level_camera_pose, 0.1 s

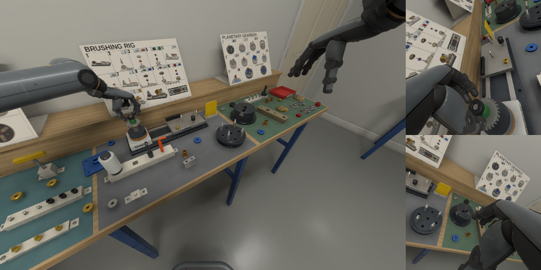R 291 133 376, 0 100 0, -17 0 99, 96, tips 17 -13 122, 29 106 123, 6 107 125, -18 107 121. L -308 320 481, -1 100 -1, -53 -1 -84, 36, tips 17 -21 123, 26 -74 124, 6 -72 125, -13 -42 61. Base. Head 0 42. Camera 1342, 0 67 74, 100 0 0
R573533344500600500483500599096t500500500i500500500m500500500r500500500 L423580370499600499447499416036t500500500i500500500m500500500r500500500 B500500500 E500500

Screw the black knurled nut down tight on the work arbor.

L423580370499600500482500402036i500501501r500501505
